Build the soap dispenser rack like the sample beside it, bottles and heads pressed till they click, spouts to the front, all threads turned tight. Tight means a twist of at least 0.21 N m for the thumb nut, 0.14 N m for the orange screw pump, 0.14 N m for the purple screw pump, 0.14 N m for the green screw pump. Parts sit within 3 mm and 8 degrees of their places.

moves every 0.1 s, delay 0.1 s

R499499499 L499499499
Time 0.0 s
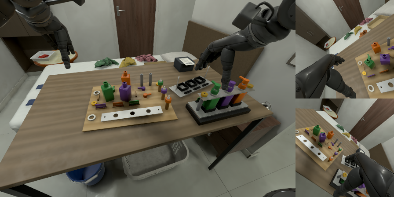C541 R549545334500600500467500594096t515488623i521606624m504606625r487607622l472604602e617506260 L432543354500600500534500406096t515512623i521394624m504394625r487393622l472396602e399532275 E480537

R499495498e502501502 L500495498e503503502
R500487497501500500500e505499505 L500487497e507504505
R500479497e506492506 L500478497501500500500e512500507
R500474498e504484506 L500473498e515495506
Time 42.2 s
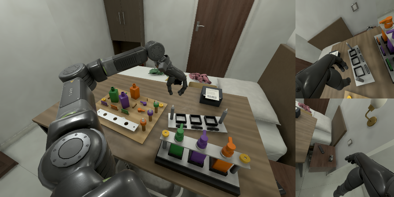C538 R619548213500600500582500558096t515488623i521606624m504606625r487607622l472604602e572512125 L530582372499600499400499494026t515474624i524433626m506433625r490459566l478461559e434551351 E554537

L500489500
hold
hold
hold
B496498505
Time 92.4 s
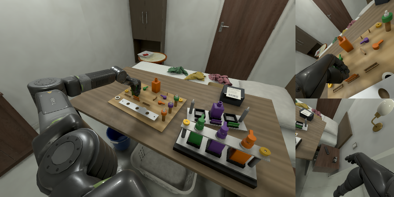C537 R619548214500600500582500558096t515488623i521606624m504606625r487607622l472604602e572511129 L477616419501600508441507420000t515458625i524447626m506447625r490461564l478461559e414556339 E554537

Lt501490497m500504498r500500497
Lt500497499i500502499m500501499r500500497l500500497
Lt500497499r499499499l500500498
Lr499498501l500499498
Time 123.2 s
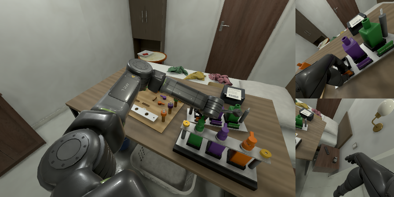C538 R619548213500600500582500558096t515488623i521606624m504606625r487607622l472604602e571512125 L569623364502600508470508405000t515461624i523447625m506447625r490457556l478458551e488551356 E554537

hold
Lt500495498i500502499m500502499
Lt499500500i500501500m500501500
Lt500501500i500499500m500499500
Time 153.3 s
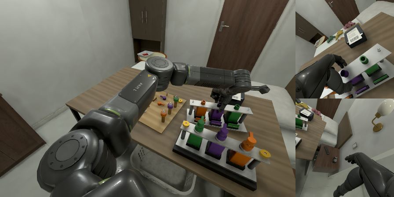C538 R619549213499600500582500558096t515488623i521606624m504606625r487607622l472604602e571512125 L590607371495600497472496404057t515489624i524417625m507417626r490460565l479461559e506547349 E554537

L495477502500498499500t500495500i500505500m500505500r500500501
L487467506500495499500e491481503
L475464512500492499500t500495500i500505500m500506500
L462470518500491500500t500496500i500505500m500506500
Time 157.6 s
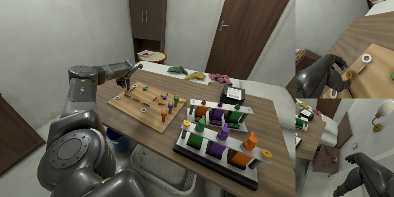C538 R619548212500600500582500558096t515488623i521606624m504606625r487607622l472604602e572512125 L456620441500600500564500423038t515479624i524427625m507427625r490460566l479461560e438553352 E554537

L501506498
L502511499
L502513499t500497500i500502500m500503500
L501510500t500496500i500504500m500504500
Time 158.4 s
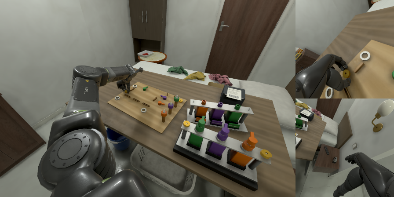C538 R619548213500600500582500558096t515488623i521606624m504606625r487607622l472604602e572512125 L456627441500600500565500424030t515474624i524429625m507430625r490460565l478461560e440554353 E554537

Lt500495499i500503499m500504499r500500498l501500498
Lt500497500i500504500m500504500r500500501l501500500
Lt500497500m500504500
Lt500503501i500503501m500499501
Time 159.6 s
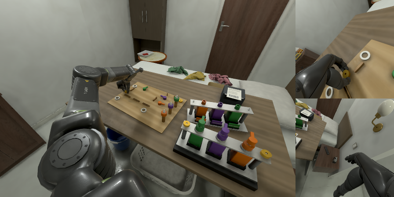C538 R619548213500600500582500558096t515488623i521606624m504606625r487607622l472604602e572512125 L456627440500600500565500424022t515472625i523436625m507434625r490460564l479461557e440554353 E554537

Lt501493498i500506499r500500497
Lt501492498l501499498
Lt500491498r500500497l500500498
Ll500500498
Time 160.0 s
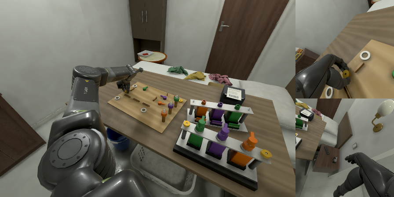C538 R619548213500600500582500558096t515488623i521606624m504606625r487607622l472604602e572512125 L456627440500600500565500424020t515472624i524438625m507435625r490460561l479460555e440554353 E554537

L501497500m499504499r500499497l500500498
L501493500m499504498l500499498
L505484497t501491497r500499498
L512473493500502500500r500499499l500499499
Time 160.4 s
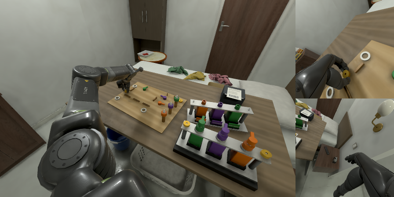C538 R619548213500600500582500558096t515488623i521606624m504606625r487607622l472604602e572512125 L456625440500600500565500424020t515471625i524438625m506435625r490459558l478460552e440554353 E554537

L522465487500504500500t501490497r500499499l500499499
L533463481500505500500m500505499r500499499
L540466477500505500500t501489498i499506498r500499499
L545470475500505500500r500499499
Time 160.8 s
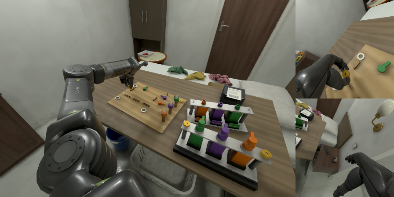C538 R619548212500600500582500558096t515488623i521606624m504606625r487607622l472604602e572512125 L466612435500600500560500420020t515471624i524438625m506435625r490458557l478458551e435552351 E554537

L547474473500505500500m500506498r499498499
L548477473499505501500
L549479472499505500500
Re500500501 L550481472499505500500e518490507
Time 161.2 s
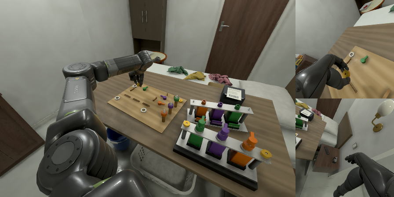C538 R619548213500600500582500558096t515488623i521606624m504606625r487607622l472604602e572512125 L485602424500600500555500416019t515471625i524438625m506435625r489457556l478458551e437550351 E554537

L549483472500505500500e520489507
L549484472500505500500e523490507
L550486471499505500500e526491507
L550487471499505500500e530490507
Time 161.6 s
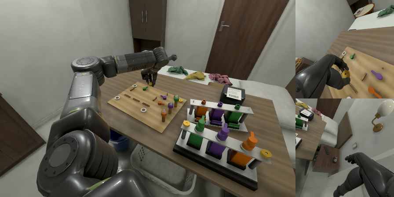C538 R619548212500600500582500558096t515488623i521606624m504606625r487607622l472604602e572511125 L504595412500600501549500413019t515471625i524438625m506435625r489457556l478458551e444546354 E554537

L551487471500505500500e531491506
L551489471500505500500e535490505
L550492471500505500500e537492504
L550493471500505500500e539491502
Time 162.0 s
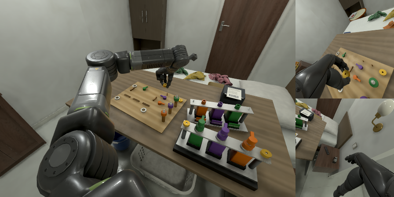C538 R619548212500600500582500558096t515488623i521606624m504606625r487607622l472604602e572512125 L525590400500600500542500409019t515471625i524438625m506435625r489457556l478458551e457542357 E554537

L550497471499505500500e539492500
L550499471499505500500
L549504472500505499500
L545511474500505499500
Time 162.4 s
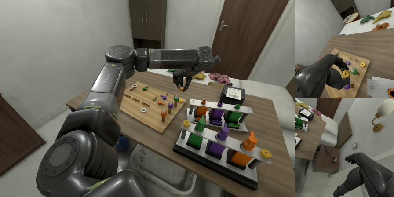C538 R619548212500600500582500558096t515488623i521606624m504606625r487607622l472604602e571512125 L545590388500600500536500407019t515471625i524438625m506435625r489457556l478458551e474539357 E554537

L536516479500504499500
L521518487500503500500
L508514495
L501507499
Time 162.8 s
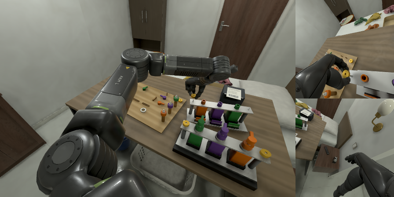C538 R619548213499600500582500558096t515488623i521606624m504606625r487607622l472604602e571512125 L558596381500600500531500405019t515471625i524438625m506435625r489457556l478458551e486541355 E554537

hold
hold
hold
Lt502489497
hold
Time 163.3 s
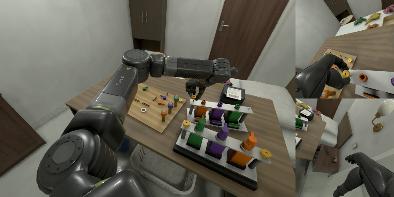C538 R619548212500600500582500558096t515488623i521606624m504606625r487607622l472604602e571512125 L558598380500600500531500405019t515471625i524438625m506435625r489457556l478458551e487542355 E554537

hold
L498499501
hold
hold
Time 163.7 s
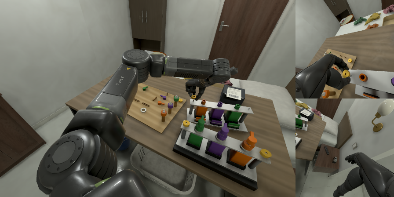C538 R619548212500600500582500558096t515488623i521606624m504606625r487607622l472604602e571512125 L558598381500600500531500405019t516471624i524438625m506436625r489457556l478458551e487542355 E554537

L499499500
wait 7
L501503499
L502506498e504498499
L501508498e505499499
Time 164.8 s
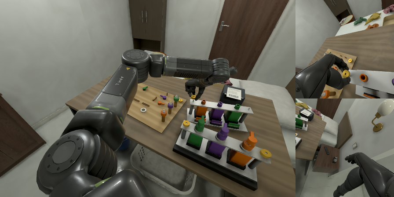C538 R619548212500600500582500558096t515488623i521606624m504606625r487607622l472604602e571512125 L558598381500600500531500405019t516471624i524438625m506436625r489457556l478458551e487542355 E554537

L500506500e501502500
L500507500499500500500e502503500
L499507500e502503500
Le501501500
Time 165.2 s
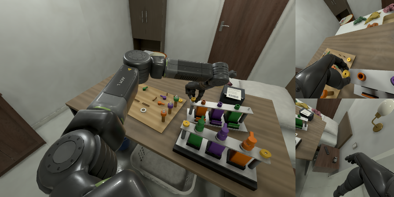C538 R619548213500600500582500558096t515488623i521606624m504606625r487607622l472604602e571512125 L559601380500600500531500405019t516471624i524438625m506436625r489457556l478458551e488543355 E554537

L499501500
hold
Lt500489497i498506498
hold
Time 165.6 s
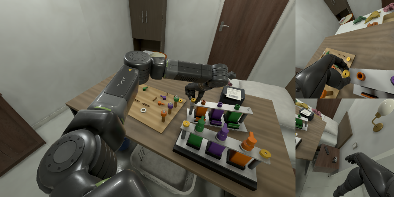C538 R619548213499600500582500558096t515488623i521606624m504606625r487607622l472604602e571512125 L559603380500600499531499405019t516471624i524438625m506436625r489457556l478458551e488543355 E554537

L499500500500502500500
L499499500500505500500t500491498i499504499m500504498
L499499499500507500500t500492498
L499499499500507500500t499492498m500503499
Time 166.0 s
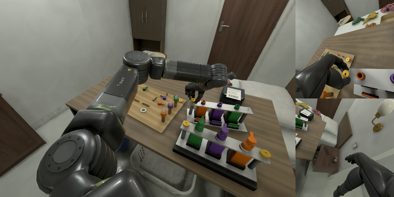C538 R619548213499600500582500558096t515488623i521606624m504606625r487607622l472604602e571512125 L559603380500600500528500404020t515471624i523438625m506436625r489457556l478458551e487543355 E554537

L499499500500516500500
L499499500500534500500t499493498
L498499499500547500500t499493498r500500501
L498499499500552499500e453502504
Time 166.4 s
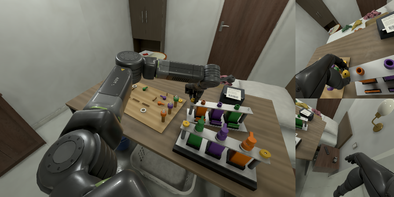C538 R619548213499600500582500558096t515488623i521606624m504606625r487607622l472604602e571512125 L559603380499600500493500400020t515471624i523437625m506435625r489457556l478458551e480544357 E554537

L498499499500552499500r500501501l501500501
L498499499500552499500
L499499499500549500500
L499499500500546500500
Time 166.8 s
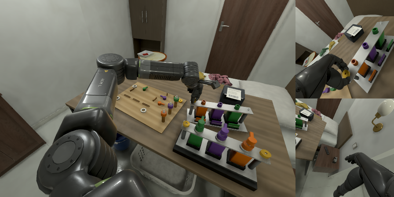C538 R619548213500600500582500558096t515488623i521606624m504606625r487607622l472604602e572512125 L559603380499600500429500430020t516471624i524437626m506435625r490458557l478458552e464545358 E554537

L499499500499542499500
L499499500499540499500
L499499500500540499500t498494499
L499499500500531499500t499496499i499503499m500502499
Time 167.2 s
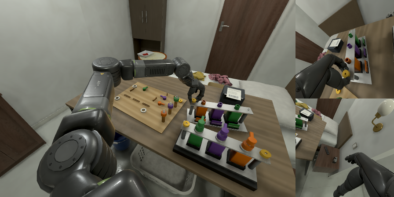C538 R619548213500600500582500558096t515488623i521606624m504606625r487607622l472604602e572512125 L558603380499600500402499482020t515471624i523437625m506435625r490458557l478458552e459548357 E554537

L499499501500503500500t500499500i500501500m500501500
L499499501499476500500t500501500i500499500m500499500
L499499501500462500500t500501500i500498500m500498500
L499500501500459500500t500502500i500498500m500498500
